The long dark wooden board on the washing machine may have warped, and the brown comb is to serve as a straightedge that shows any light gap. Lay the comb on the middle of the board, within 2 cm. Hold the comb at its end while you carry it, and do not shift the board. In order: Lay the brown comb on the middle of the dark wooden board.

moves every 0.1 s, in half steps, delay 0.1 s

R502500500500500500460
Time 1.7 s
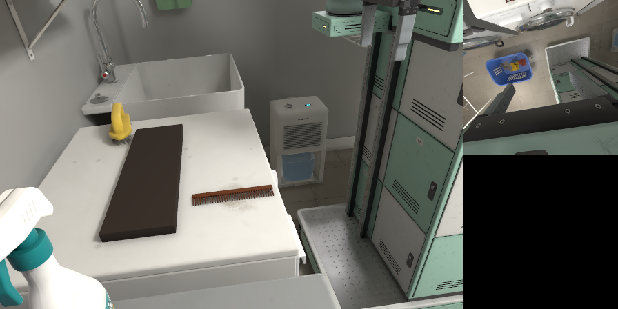C531 R567541400500600500491500600110e572434469

R487504494500500500460
R462510485500500500460
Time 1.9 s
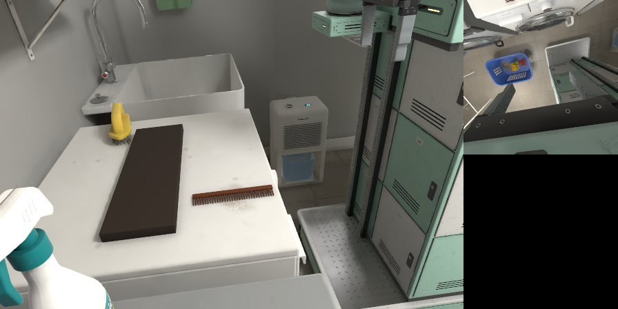C531 R567542400500600500491500600110e572434469

R435520477
R417528469500500500468
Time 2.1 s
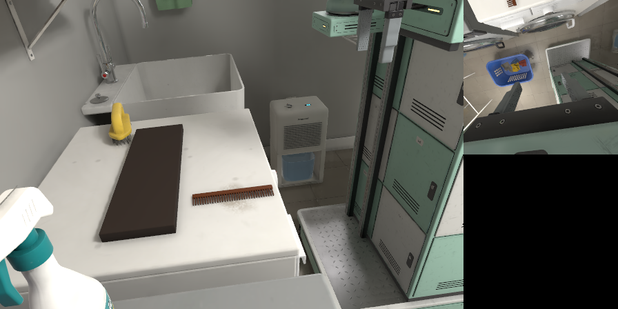C531 R562543398500600500491500600070e570435468

R408534465
R408540465
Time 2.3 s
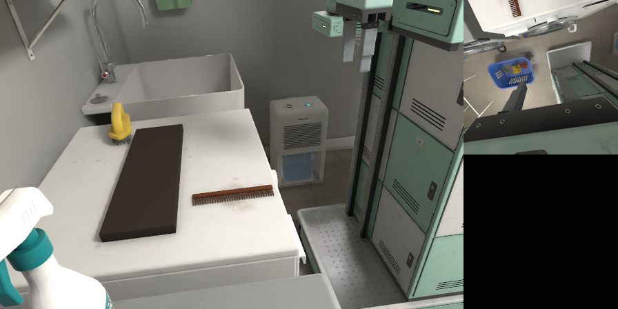C531 R552546394500600500491500600049e566438464

R412546466
R414552466
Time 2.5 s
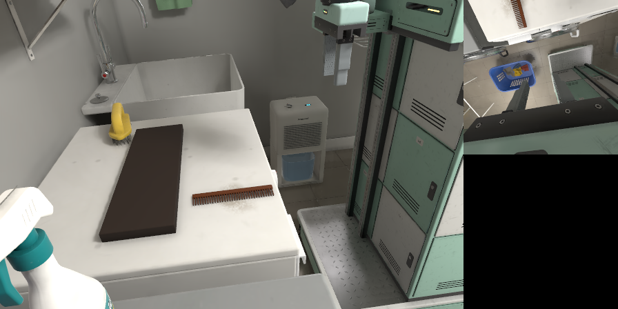C531 R542551390500600500491500600049e560443460

R417558469
R421564471
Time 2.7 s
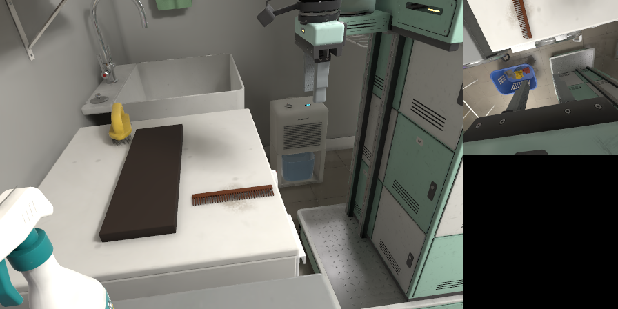C531 R532557387501600500491500600049e554450456

R429572472
R437578475
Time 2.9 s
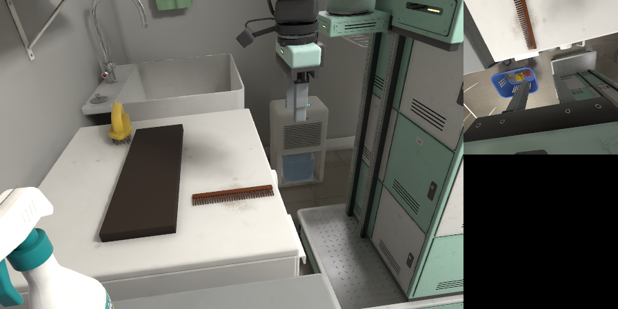C531 R523565384501600500491500600049e549457451

R446586479
R458592484
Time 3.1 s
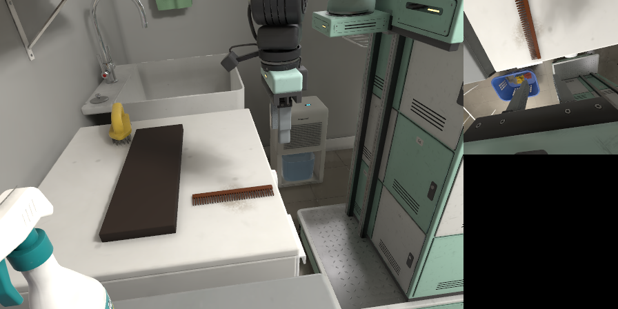C531 R516574381500600500491500600049e544466447

R471590490
R483580494
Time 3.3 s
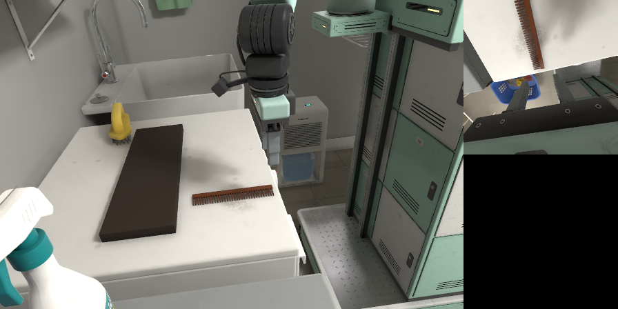C531 R512585380501600500491500600049e540475444

R492562497
R498540498
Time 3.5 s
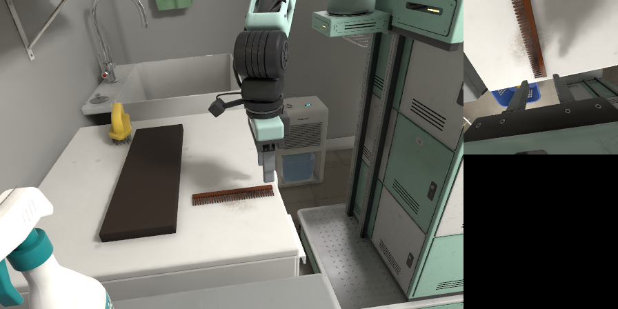C531 R510593379500600500491500600049e538482442

R502520500
R502508500
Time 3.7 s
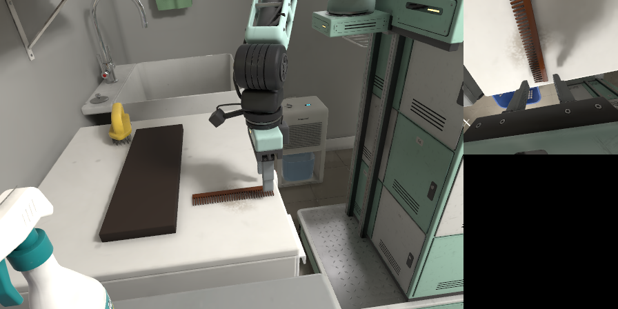C531 R510597379500600500491500600049e538485440

hold
hold
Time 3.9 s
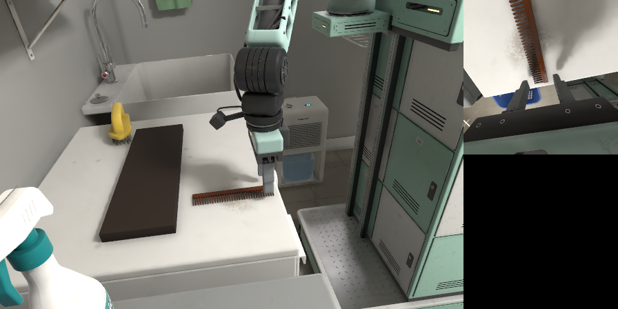C531 R510598379500600500491500600049e538486440

hold
hold
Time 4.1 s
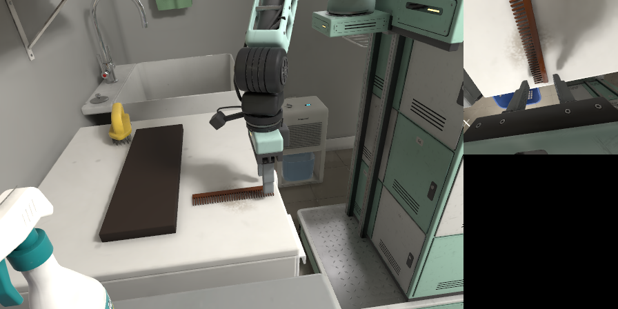C531 R510598379500600500491500600049e538486440

R502496500
R504496501
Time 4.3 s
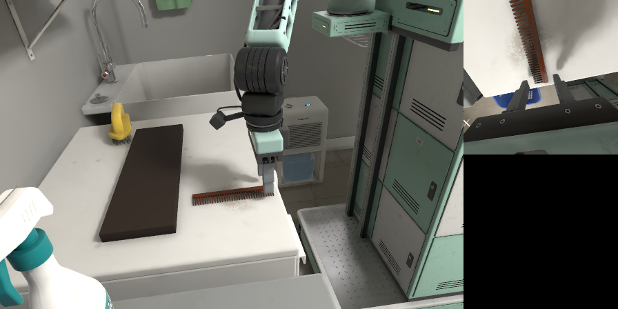C531 R510598379500600500491500600049e538486440

R504496503
hold
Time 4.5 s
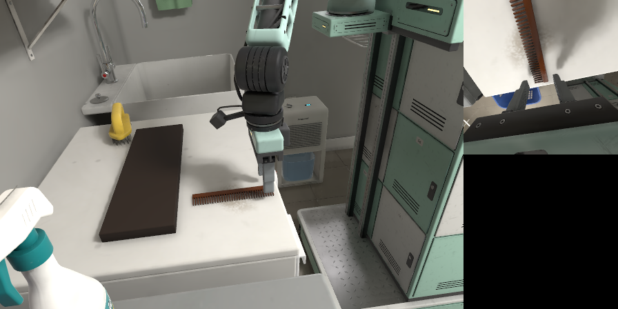C531 R510597379500600500491500600049e538486440

hold
hold
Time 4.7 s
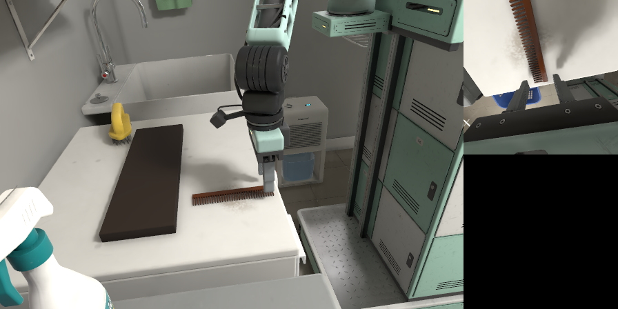C531 R510597379500600500491500600049e538486440

R502502500
R502506500
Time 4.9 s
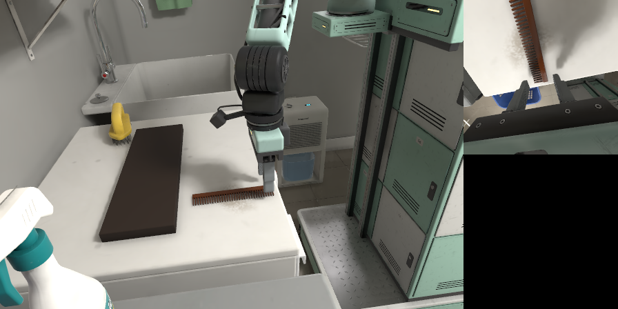C531 R510597379500600500491500600049e538486440

R502508500
R502510500
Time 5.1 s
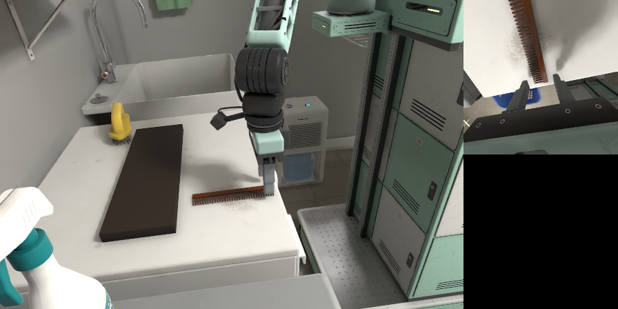C531 R510598379500600500491500600049e538486440

R502510500
R502510502
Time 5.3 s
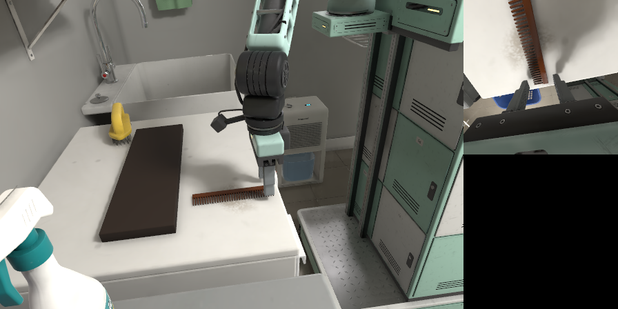C531 R511600379500600500491500600049e538487440

R502508502
R502508500
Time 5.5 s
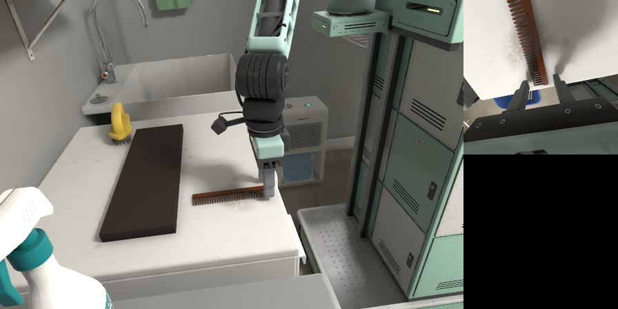C531 R511601379500600500491500600049e538488439

R502508500
R502510500
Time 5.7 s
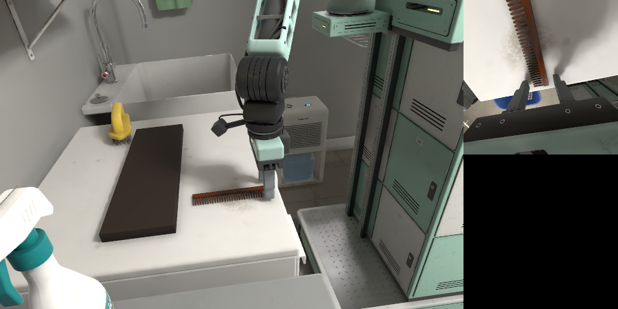C531 R511602379500600500491500600049e538489439

R500508500
R500506500
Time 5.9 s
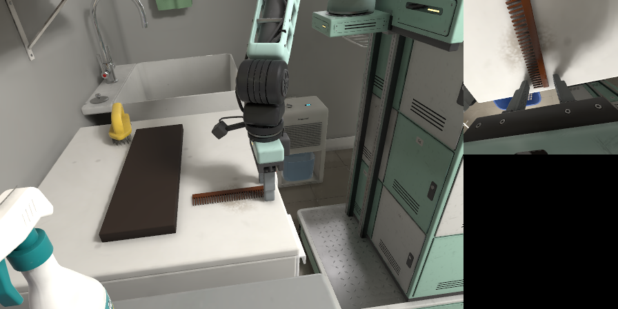C531 R511603379500600500491500600049e538490439

R502498500
hold
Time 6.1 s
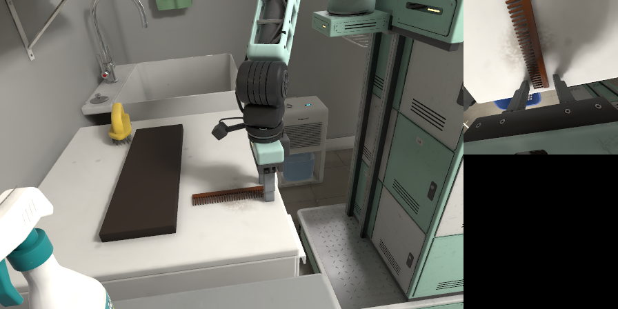C531 R511603379500600500491500600049e537490439

hold
hold
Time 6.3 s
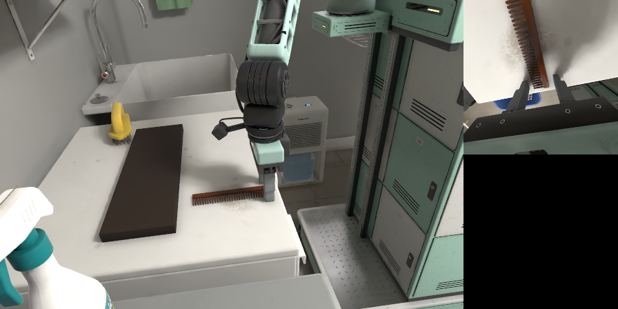C531 R511603379500600500491500600049e538490439

hold
hold
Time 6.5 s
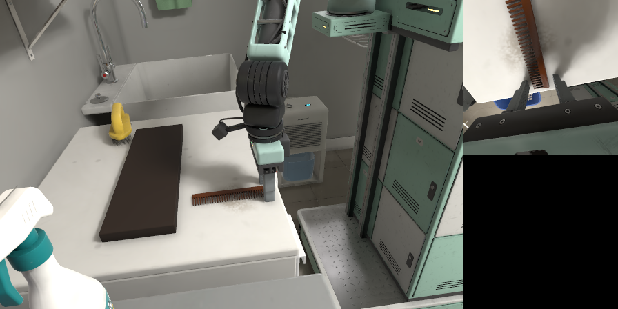C531 R511603379500600500491500600049e538490439

R502498502500500500476
hold
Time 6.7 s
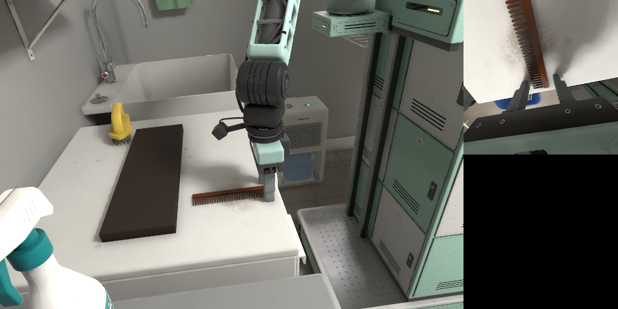C531 R511603379500600500491500600049e538490439

hold
R500498500
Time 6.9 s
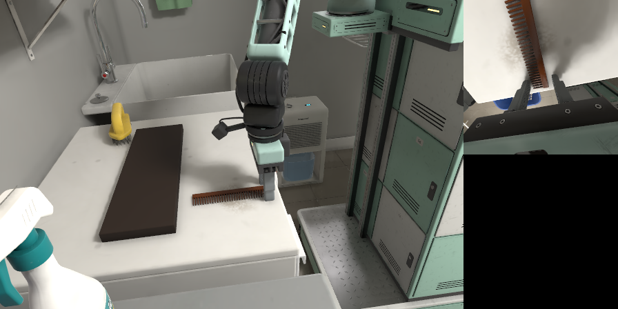C531 R511603379500600500491500600032e538490439

hold
R502488500
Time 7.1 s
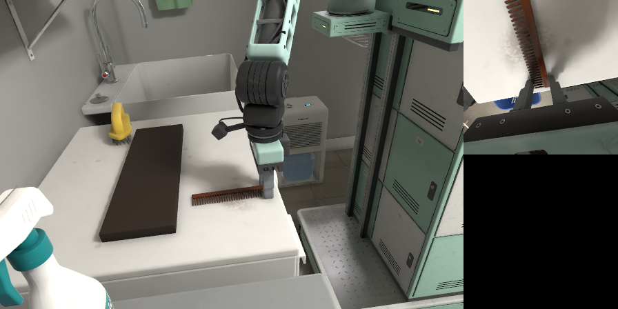C531 R510603379500600500491500600031e537490439

R502470500
R502452500500500500490
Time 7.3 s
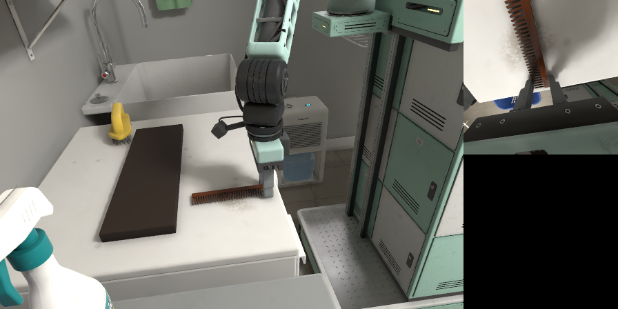C531 R511602379500600500491500600031e538489439

R502438502
R502448500
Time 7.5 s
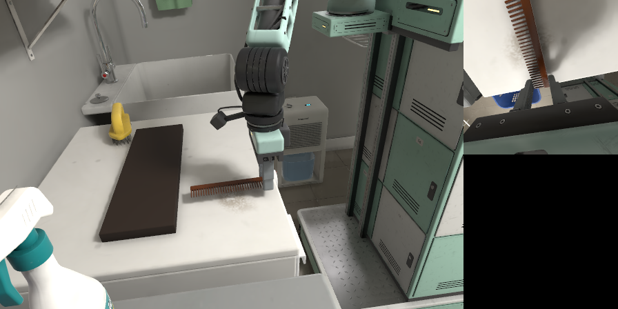C531 R511596379500600500491500600031e538486440

R502476500
hold
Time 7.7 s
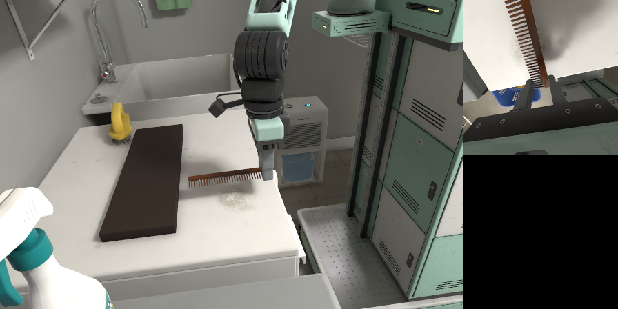C531 R511591379500600500491500600031e539482441

hold
hold
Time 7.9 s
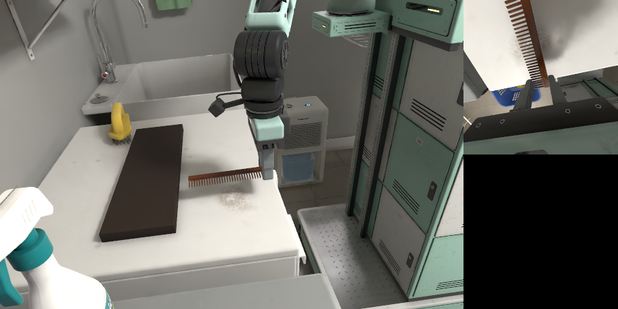C531 R511591379500600500491500600031e539482441

hold
R486496510500488502500
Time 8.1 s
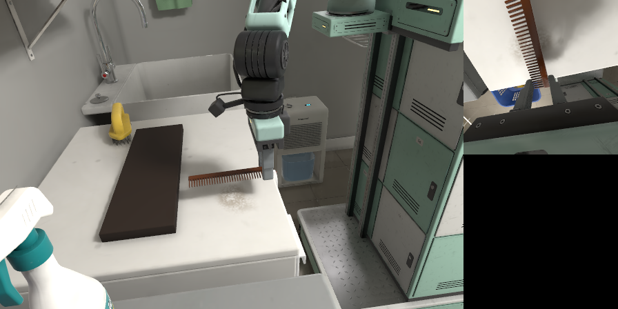C531 R511591379500600500491500600031e539482441

R469494522500474502500
R454492530500468500500
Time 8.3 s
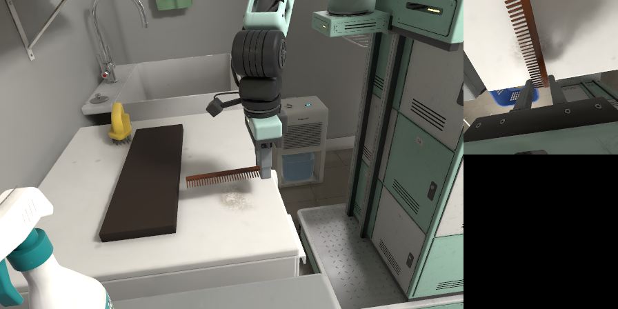C531 R508591380500600500484500599031e538481442

R443492535500464500500
R438492538500462500500
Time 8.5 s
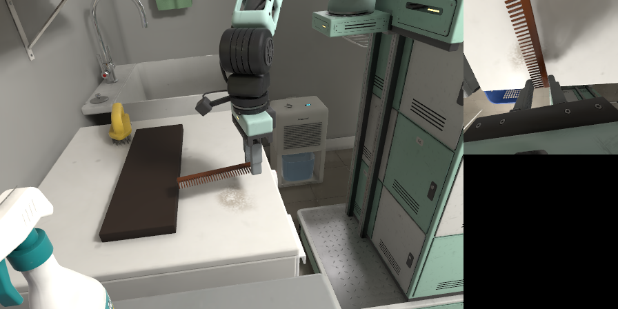C531 R503590384500600500472500596031e535481445

R440494540500462500500
R440494540500462500500
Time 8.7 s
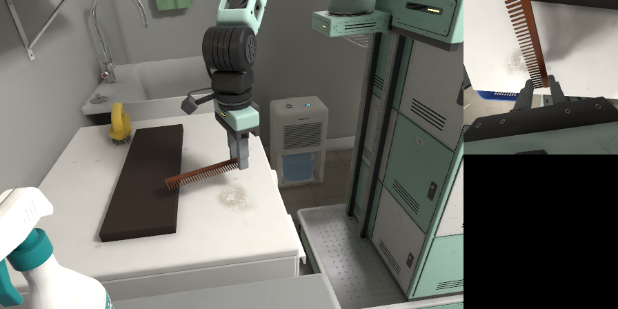C531 R496590388500600500458500591031e530481448

R440494538500462500500
R440494538500462500500
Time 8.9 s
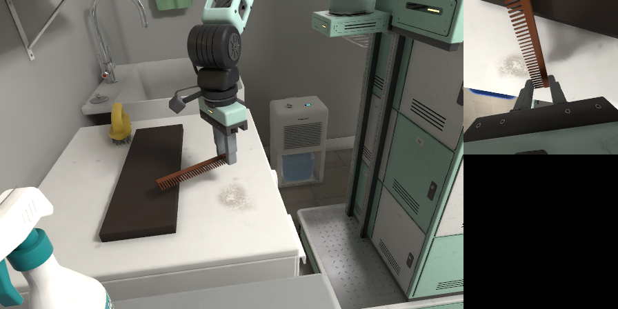C531 R489589393500600500445500584031e526482452

R440494538500462500500
R440494540500464500500
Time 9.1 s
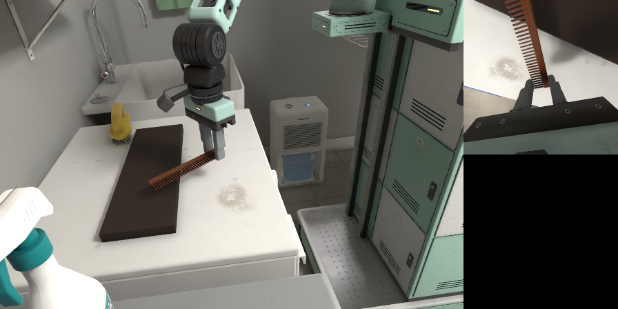C531 R482589397500600500433500575031e522483456

R440496538500464502500
R440498538500462502500
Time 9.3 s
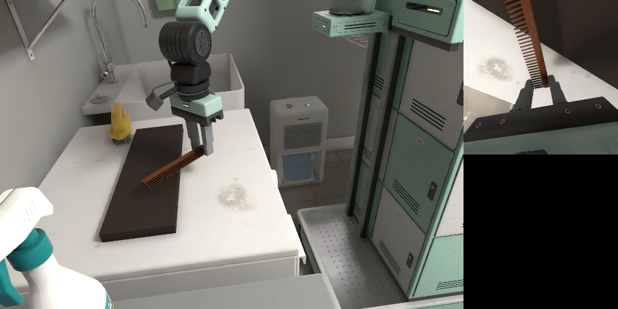C531 R476588401500600500424500565031e518484460

R440498538500462500500
R440496538500462500500
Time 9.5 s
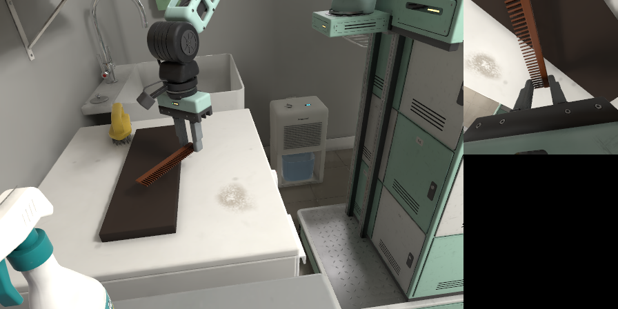C531 R469588405500600500415500553031e515486463

R440498538500462500500
R440502538500462500500
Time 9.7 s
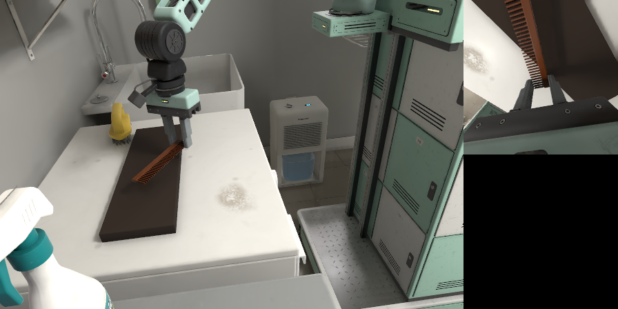C531 R462588410500600500408500540031e511489467

R440504538500464502500
R441508536500464502500
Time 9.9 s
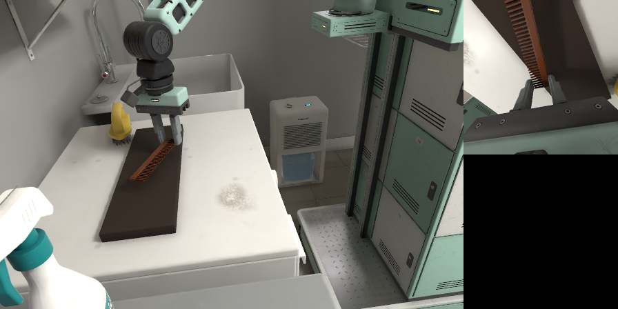C531 R455589414500600500404500527031e508493470

R445514535500462500500
R458526527500464500500
